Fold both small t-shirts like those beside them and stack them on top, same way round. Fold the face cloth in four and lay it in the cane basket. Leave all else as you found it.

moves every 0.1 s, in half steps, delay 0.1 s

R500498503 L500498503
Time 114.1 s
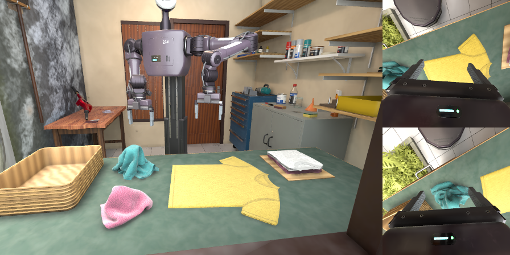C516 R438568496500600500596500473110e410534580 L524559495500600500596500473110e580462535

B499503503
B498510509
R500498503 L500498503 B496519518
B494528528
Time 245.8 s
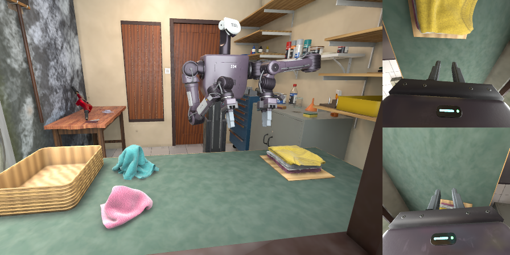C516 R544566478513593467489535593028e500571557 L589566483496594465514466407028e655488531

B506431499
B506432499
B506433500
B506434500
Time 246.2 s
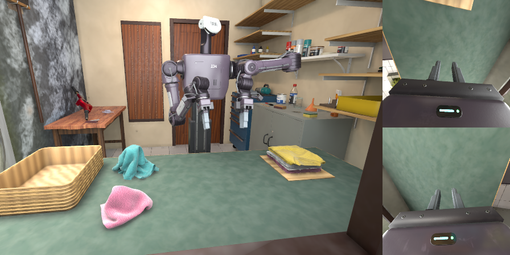C516 R514566471513593467489535593028e470571550 L559566476496594465514466407028e625488524

B506437500
B506441500
B505446500
B504450499
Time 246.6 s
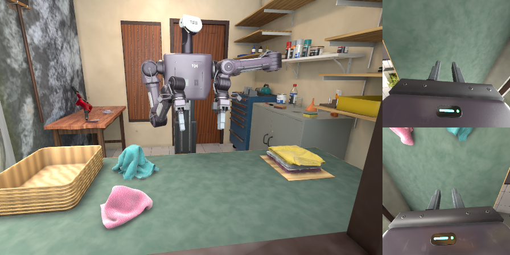C516 R486566464513593467489535593028e444571544 L531566470496594465514466407028e599488518

B504455499
B504461500
B503467500
B502473500
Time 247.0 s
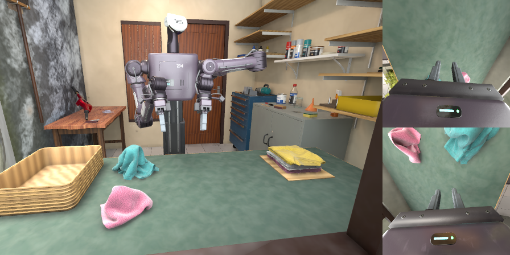C516 R468566460513593467489535593028e426571540 L513566466496594465514466407028e582488514

B502480500
B501487500
hold
hold
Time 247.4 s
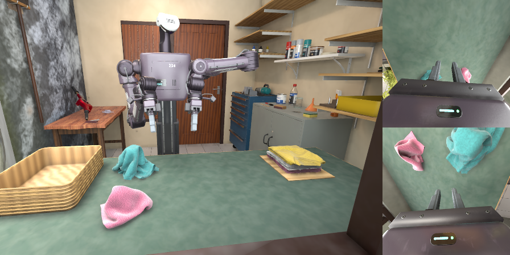C516 R460566458513593467489535593028e420571539 L505566464496594465514466407028e575488512

hold
hold
hold
hold
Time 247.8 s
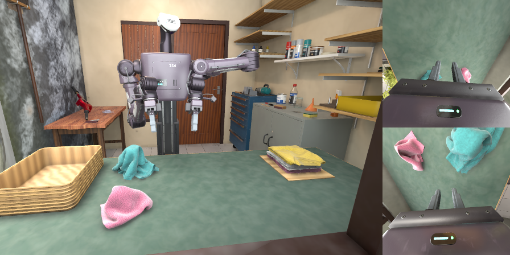C516 R461566459513593467489535593028e420571539 L506566464496594465514466407028e576488512

hold
hold
hold
R491498502 L496500498501502501500
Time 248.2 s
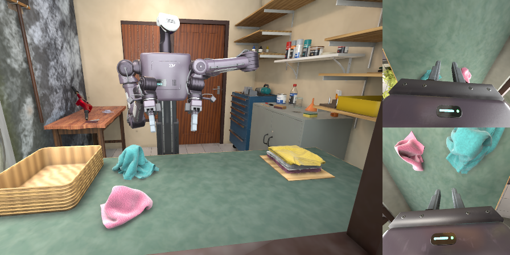C516 R461566459513593467489535593028e420571539 L506566464496594465514466407028e576488512

R480496502497500500500 L492502494501506501500e494492497
R467494500493500498500 L488504490504508502500
R457492501493500498500 L484506485506510503500
R449490500492500500500 L478510485507514505500
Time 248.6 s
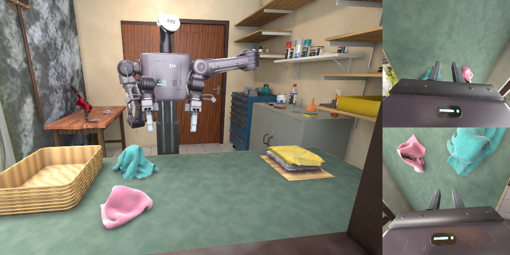C516 R456565458514592464489538592028e419572542 L504567462493595468510469406028e575487511

R445488499492500500500 L475512485505516506500
R443488500490500498500 L472514485505516506500
R446490500490500498500 L472516487505516506500
R466494501e480500510 L483510494504510504500
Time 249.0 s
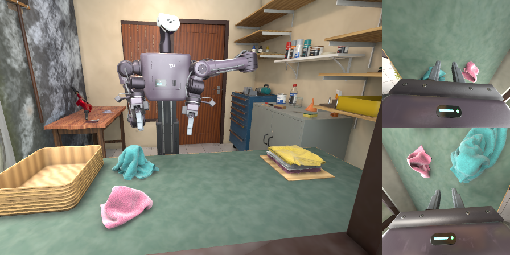C516 R444563458515590458490544589028e419572549 L499570458486595474500474404028e572490509

R489498502e451502491 L494502500
Re443504482
Re447502478
Re449500476
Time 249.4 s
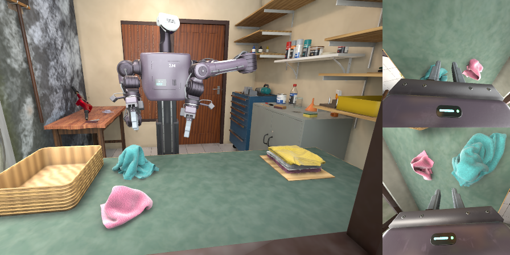C516 R441563458515589457490545589028e408572547 L497571458483596476497475403028e572490508

Re449496474
Re453494475 L499498501500500500503
R479496500497500500500 L487506498501506501500
R455494501494502500500 L473516494505514506500
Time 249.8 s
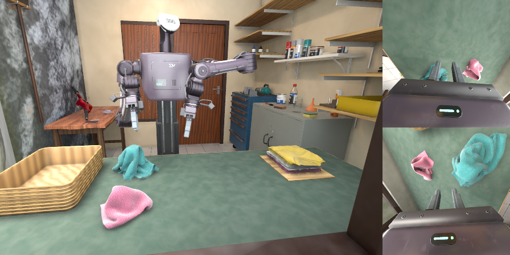C516 R439563458515589456490546588028e399571543 L496572457483596476496475403028e572490508

R445492502493502498500e510504532 L465522494505518509500
R443492500492500500500e518504529 L462522494505520509503
R442492499493500498500e531504528 L460524498504522510500
R442492499494500497500 L459524502504522510500
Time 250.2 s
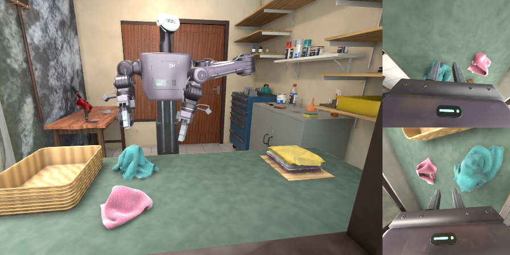C516 R428561458515586452491550586028e404572551 L489576456474595483484479404031e568494504

R443492500494500497500 L457526506504520513500
R446494500494500497500 L456528511504522513500
R446494500496498496500 L454528512501522513500
R446494500496498496500e545498478 L451528515501522513500
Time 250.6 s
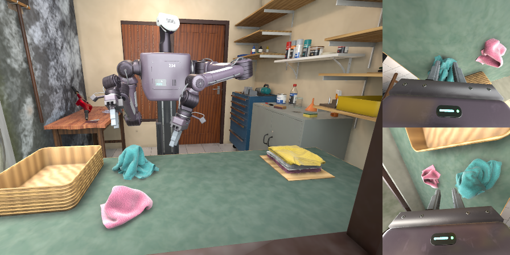C516 R416560457518584448492554584028e417572552 L479583457463593491470479407031e565499502

R450496499496500496500e520500474 L451532515501520513500
R453496499496500496500e503500470 L453532513501516513500
R460496501496500496500e496500471 L454534512501514510500
R467496500497500497500e496500474 L457536512500512508500
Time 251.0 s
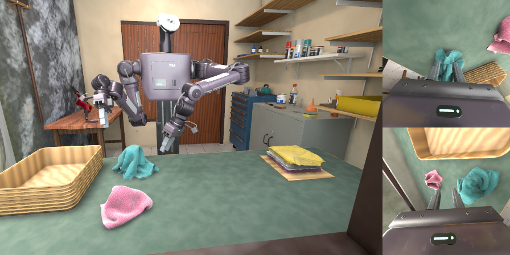C516 R405559457523581446494556582028e420572547 L469590459454589498459477412031e560505499

R475498499499500499500e498500477 L460538509
R482498501e499498482 L464542505499502501500
R487498501 L469546504
R490498501 L472546501
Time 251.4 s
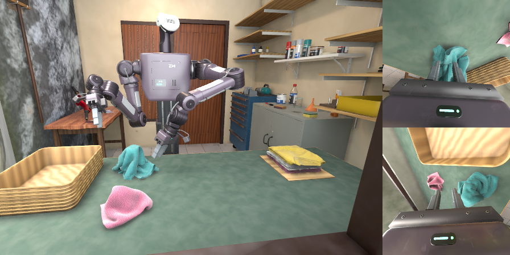C516 R400559456524580445494557582028e420572544 L460600461452588500456475414031e553511496

R493498501 L476542500e466524490
L480538502e472518493
R497500503 L486530502e482516498
L491522502e485514498
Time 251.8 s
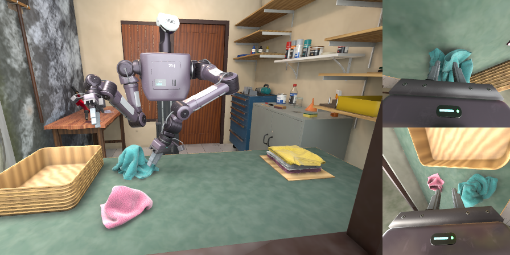C516 R399559456524580445494557582028e420571543 L455609461452587500456475414031e547516495

L499510501e490508498
L500502503e497502500
L501500501500500500497
hold
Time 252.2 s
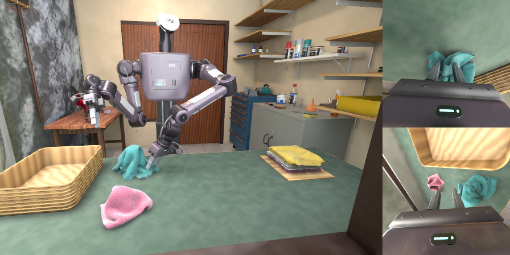C516 R399559456524580445494557582028e420571543 L454611461452588500456475414031e546517494

hold
L500498503499500501496
L500498503499500501509
hold
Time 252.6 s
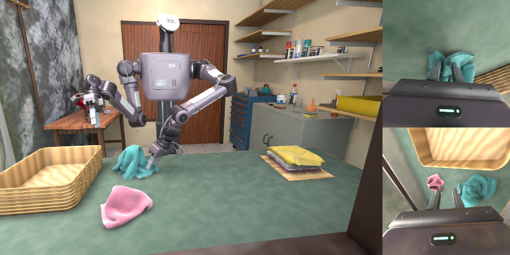C516 R399559456524580445494557582028e420571543 L454611461451587499456475414027e546517495

L501498501
hold
hold
hold
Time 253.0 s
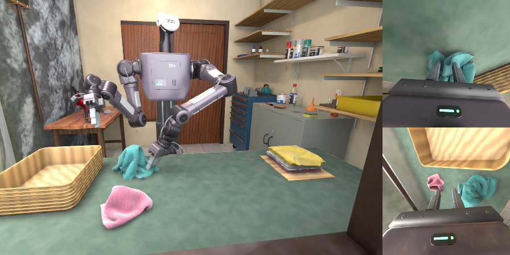C516 R399559456524580445494557582028e420571543 L454611461451587499456475414030e546517495

hold
R503498503 L503498503
hold
R503498503
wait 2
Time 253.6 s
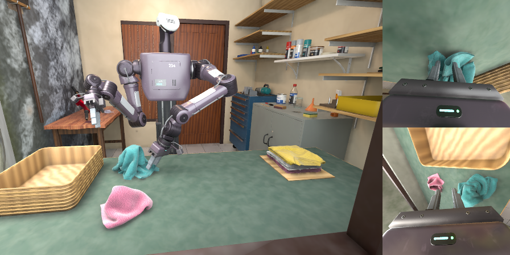C516 R399559456524580445494557582028e420571543 L454611461451587499456475414030e547517495

L499502501500500500490
L499504501500500500490
L500502503500500500490
hold
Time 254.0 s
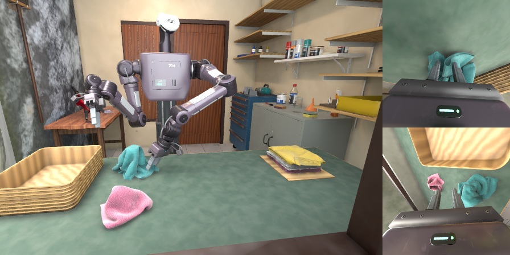C516 R399559456524580445494557582028e420571543 L454612461451587499456475414020e546517495

L500498503500500500490
L501498501500500500490
L500498500500500500490
hold
L500498503500500500493
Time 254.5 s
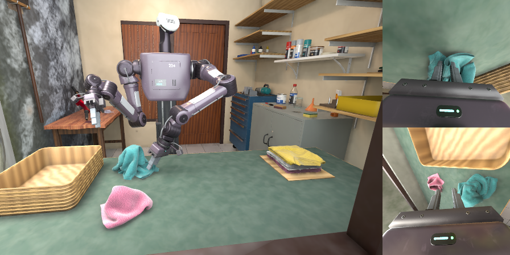C516 R399559456524580445494557582028e420571543 L454612461451587500456475414010e546517495

L501498504500500500495
hold
hold
hold
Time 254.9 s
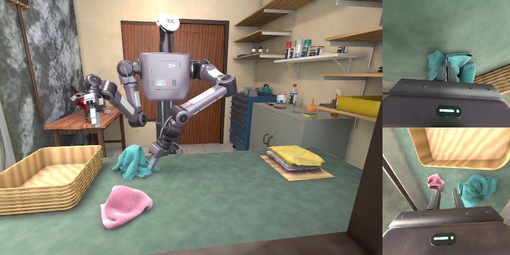C516 R399559456524580445494557582028e420571543 L454612461451587500456475414003e546517495

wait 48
L503490500500498500500
L506478497499496501500
L512466495499494501500
L516458494499492501500
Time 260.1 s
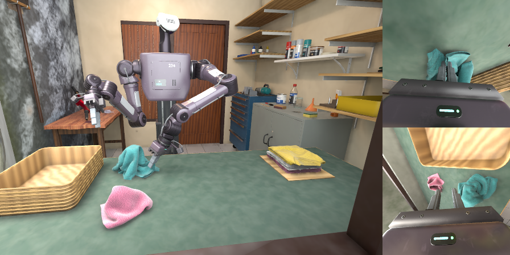C516 R399559456524580445494557582028e420571543 L455608460451587498458475413003e549515495

L519448491499490501500
L522440491499488501500
L523438490500486503500
L524440491498486504500e532470511
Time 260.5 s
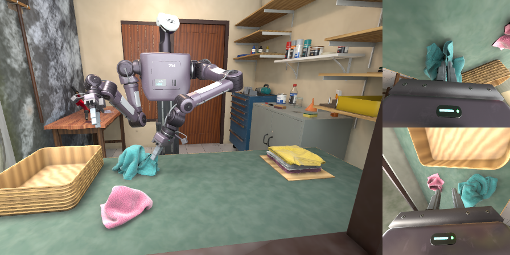C516 R399559456524580445494557582028e420571543 L460595458450586493467473409003e556510497

L526440490498486504500
L527442489500486506500
L527442489498484507500
L529442487498484507500
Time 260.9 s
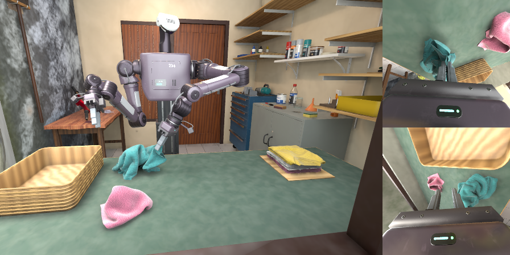C516 R399559456524580445494557582028e420572543 L466581454448584485481471406003e564505502

L530442489500484508500
L530444489500484508500
L530444489498486510500
L530442489498486510500
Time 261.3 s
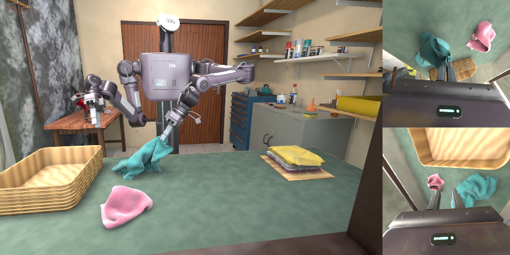C516 R399559456524580445494557582028e420572543 L472570452445580479492469405003e572502508

L530442489500486508500e527482527
Re496500496 L529442490500486508500e526480525
L529442490498488510500e526482528
L527440491498488510500
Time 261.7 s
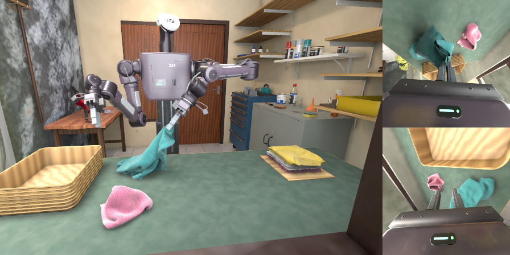C516 R399559456524580445494557582028e420572543 L479558449442576472504468405003e579498515

L526440490497488508500
L527442491497490508500
L527440491498490510500
L529440493498490510500
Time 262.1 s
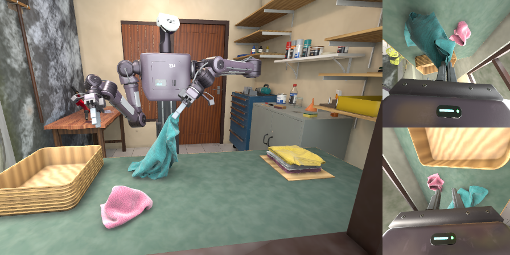C516 R399559456523580445494557582028e420572543 L485544446439571465515467407003e583495521

L529440493497490508500
L526440493497492508500
L524446494497492508500
L520456495497494508500
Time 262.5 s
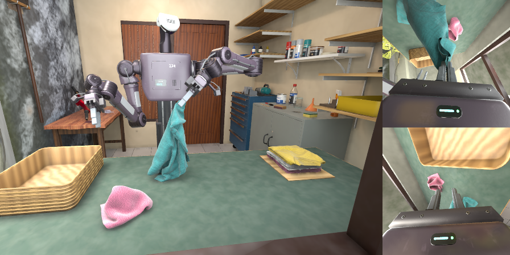C516 R399559456523580445494557582028e420572543 L492532445437567460523466409003e587493527

L514466498498496507500
L510476499498496504500e502492509
L504486499e501488504
Le497498497
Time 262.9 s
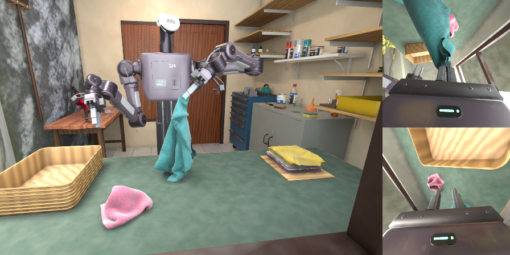C516 R399559456523580445494557582028e420572543 L494526444436564457527466410003e588492530

hold
hold
hold
L498498504
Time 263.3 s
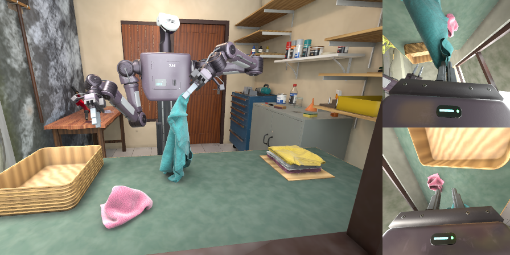C516 R399559456523580445494557582028e420571543 L494527444436564457527466410003e588492529

hold
hold
hold
hold
